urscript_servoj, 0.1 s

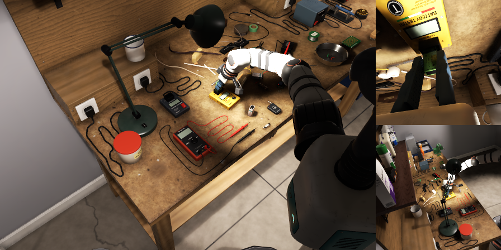R joints -22 74 39 -72 43 157, 290 -654 73, 30 -23 -93, 62 79 0, 25. Torso joints 928. Camera 313 305 1011, 7 -62 -78, -100 -10 -2
servoj([-0.3904, 1.2961, 0.6885, -1.2533, 0.7562, 2.7337])
rq_move(189)
set_torso([0.928])

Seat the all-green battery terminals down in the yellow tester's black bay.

servoj([-0.3158, 1.2566, 0.6517, -1.3213, 0.7732, 2.7182])
rq_move(255)
